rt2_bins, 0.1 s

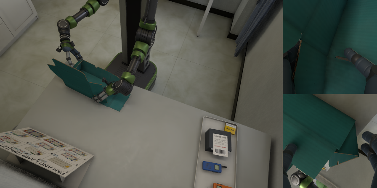R 485 -97 864, 29 62 -73, -78 -29 -55, 116, tips 0 -70 145, 12 63 147, -12 64 147. L 594 136 813, 53 -63 -57, -84 -30 -46, 50, tips 0 34 145, 12 -33 147, -12 -33 147. Base. Camera 995 627 1904, -44 -21 -87, -50 87 4

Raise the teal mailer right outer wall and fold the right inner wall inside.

0 128 128 128 128 128 128 27 128 128 128 128 128 128 128 128 128 128 128 128 128 128 128 121 128 128 128 128 128 128 128 128 128 128 128 128
